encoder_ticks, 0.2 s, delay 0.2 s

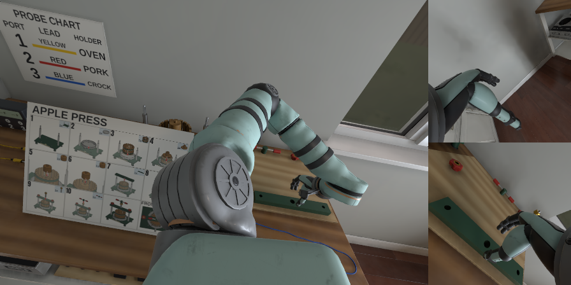R joints 135 129 75 108 -21 -108 -96, -245 -492 865, 0 0 -100, 0 -100 0, 52, tips 13 7 105, 17 72 105, 3 72 105. L joints -15 92 49 125 115 -93 62, 395 397 1073, 0 0 -100, -100 0 0, 81, tips 13 10 103, 18 -89 104, 3 -89 105. Torso joints 210. Base. Head -85 38. Camera 84 -86 1344, -3 -79 -62, -98 -9 16
3590,3516,2903,3282,1808,823,959,52,13,7,105,17,72,105,3,72,105,1877,3095,2602,3469,3351,995,2748,81,13,10,103,18,-89,104,3,-89,105,210,0,0,2048,1081,2480

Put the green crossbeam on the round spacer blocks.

3595,3521,2906,3281,1811,828,951,52,13,7,105,18,71,105,3,72,105,1877,3095,2602,3470,3351,995,2748,81,13,10,103,18,-89,104,3,-89,105,210,0,0,2048,1082,2480
